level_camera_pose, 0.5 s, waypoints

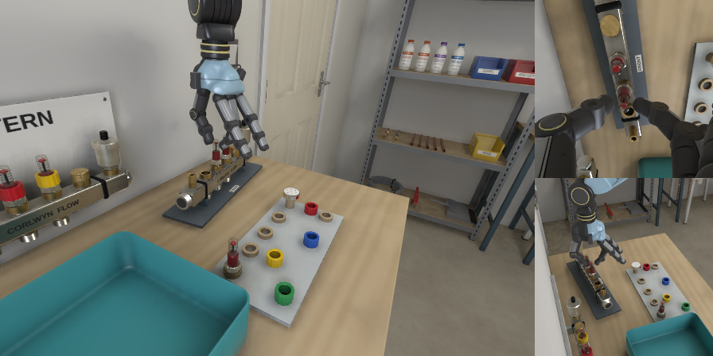R -105 229 643, 0 100 1, 83 0 -56, 23, tips 0 -24 176, 30 115 165, 0 22 178, -30 114 166. Camera 378, 3 45 89, 100 -7 0
R474557411500600501583500444023t500500500i500500500m500500500r500500500

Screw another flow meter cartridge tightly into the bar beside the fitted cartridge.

R474556411500600500593500536023i500509493r500510492
